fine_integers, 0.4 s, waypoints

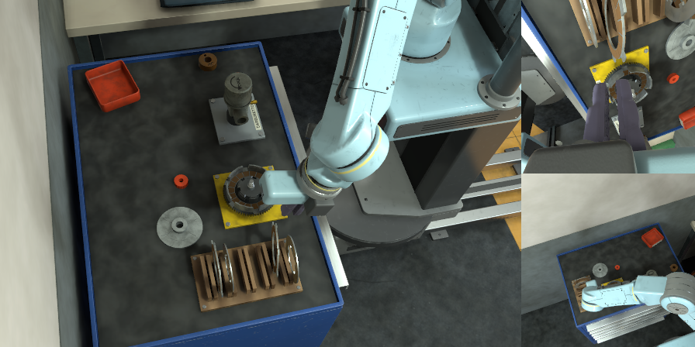R 445 406 126, 24 -6 -97, 97 -3 25, 8. Camera 653 800 935, -18 -49 -85, -97 23 7
44498,40595,12572,21008,20245,1964,800

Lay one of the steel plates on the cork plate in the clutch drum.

45026,46002,11609,22587,21750,31,900
